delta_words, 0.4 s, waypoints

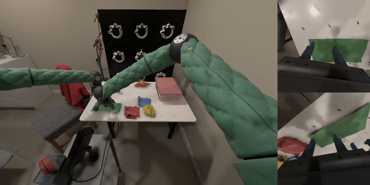R -227 569 567, 2 93 35, -95 -10 31, 56. L -336 570 694, -2 100 3, 94 2 -33, 56. Base. Head 2 36. Camera 639, 0 60 80, 100 0 0

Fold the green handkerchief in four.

R left 56 down 20 away 18 tipaway 1 ccw 13 tipright 6 L right 58 down 23 near 12 tipnear 4 ccw 14 tipright 1 B500500500 E500500
